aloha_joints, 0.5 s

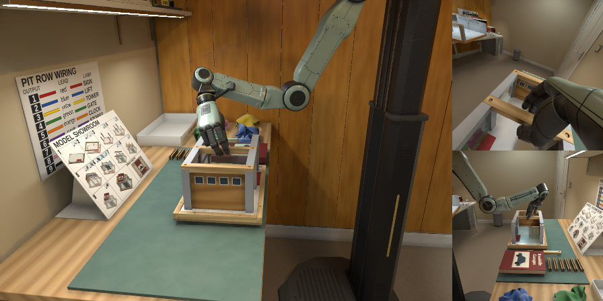R joints -7 21 87 44 -111 -56, 514 198 193, -32 3 -95, 9 100 0, 36, tips 19 28 148, 31 83 150, 8 83 150, -13 50 73. Torso joints 840. Base. Camera 431 1238 581, 7 -93 -36, -100 -6 -3
[-0.128, 0.375, 1.521, 0.763, -1.936, -0.973, 0.31, 0.019, 0.028, 0.148, 0.031, 0.083, 0.150, 0.008, 0.083, 0.150, -0.013, 0.050, 0.073, 0.840, 0.000, 0.000, 0.000]

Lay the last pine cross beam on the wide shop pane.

[-0.123, 0.389, 1.530, 0.776, -1.948, -0.965, 0.30, 0.019, 0.030, 0.149, 0.030, 0.083, 0.150, 0.009, 0.083, 0.150, -0.013, 0.048, 0.080, 0.840, 0.000, 0.000, 0.000]
